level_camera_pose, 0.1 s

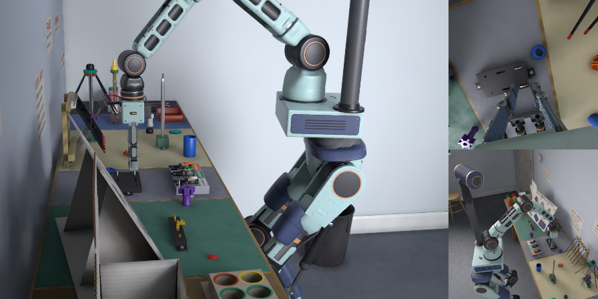R -240 529 1563, 1 100 0, -20 0 98, 31. Base. Camera 1322, 1 30 96, 100 -4 0
R440632641501600500480500598031 B500500500

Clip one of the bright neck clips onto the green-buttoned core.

R440633641
